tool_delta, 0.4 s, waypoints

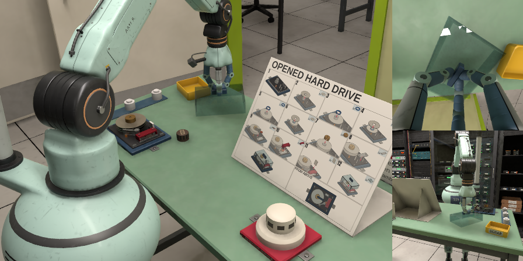R 30 667 1355, 0 100 0, 0 0 100, 8, tips 0 -16 146, 7 7 144, -7 7 144. Base. Camera 748, -3 51 86, 100 6 0

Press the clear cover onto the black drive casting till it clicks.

R609450452503503550492t500512494i491491493m509492494
